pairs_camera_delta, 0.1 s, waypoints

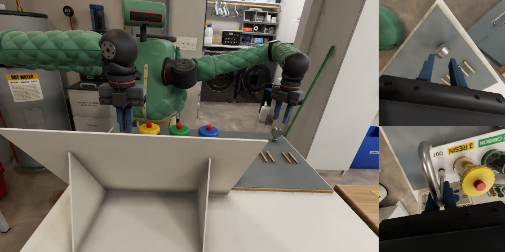R -179 4 565, -6 90 43, 100 4 5, 10. L 368 -31 805, -6 90 43, 57 38 -73, 31. Base. Camera 1314, 6 -90 -43

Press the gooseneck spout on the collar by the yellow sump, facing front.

R: position x=+0 y=+2 z=+1 grip=-10 | L: position x=+0 y=+0 z=+0 rotation rx=+0.0 ry=-0.3 rz=-0.1 grip=+1 | base forward=+0 left=+0 turn_left=+0.0
